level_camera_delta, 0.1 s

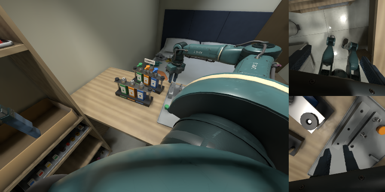R 195 396 551, -1 100 -2, 92 2 40, 28. L -295 214 55, 0 100 0, 71 0 71, 110. Base. Head -45 45. Camera 545, 0 71 71, 100 0 0

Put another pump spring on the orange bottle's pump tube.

R546522512502502500500 L500500500 B500500500 E501500
